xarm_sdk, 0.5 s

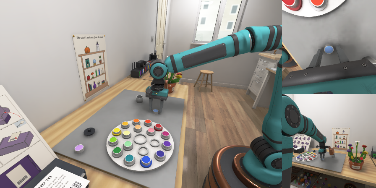R 660 237 38, 0 0 -100, 98 18 -1, 46. Camera 414 820 417, 46 -78 -42, -86 -52 2
arm.set_servo_cartesian([659.9, 237.4, 38.4, -179.7, 0.1, 100.2])
arm.set_gripper_position(358)

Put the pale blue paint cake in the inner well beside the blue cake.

arm.set_servo_cartesian([659.8, 237.4, 32.6, -179.8, 0.1, 100.2])
